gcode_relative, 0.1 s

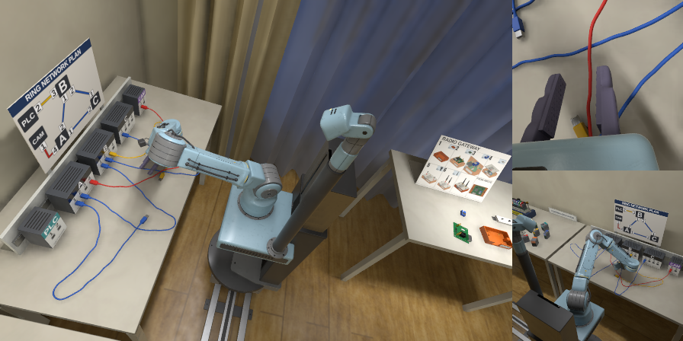R 562 -3 87, 36 75 -55, 91 -42 1, 34. Base. Camera 195 689 1105, -8 -63 -77, -96 -15 22

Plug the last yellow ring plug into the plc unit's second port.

G91 G1 X-7.7 Y-14.0 Z-2.0 A-0.2 B0.0 C4.0 S33.7
